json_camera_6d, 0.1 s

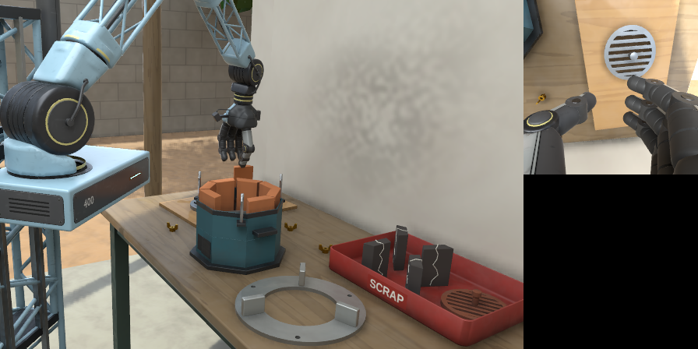R -77 -56 1668, -11 94 34, -50 -34 79, 42, tips 0 -34 176, 30 31 178, 0 32 178, -30 32 178. Base. Camera 576, 5 -96 -26
{"arm": {"position": [-0.077, -0.056, 1.668], "rotation": [-0.858, 0.083, -0.507, -0.503, -0.343, 0.794], "gripper": 0.042, "thumb": [0.000, -0.034, 0.176], "index": [0.030, 0.031, 0.178], "middle": [0.000, 0.032, 0.178], "ring": [-0.030, 0.032, 0.178]}, "base": [0.000, 0.000, 0.000]}

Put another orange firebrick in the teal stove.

{"arm": {"position": [-0.072, -0.061, 1.733], "rotation": [-0.865, 0.088, -0.494, -0.492, -0.339, 0.802], "gripper": 0.041, "thumb": [0.000, -0.033, 0.176], "index": [0.030, 0.031, 0.178], "middle": [0.000, 0.031, 0.179], "ring": [-0.030, 0.032, 0.179]}, "base": [0.000, 0.000, 0.000]}
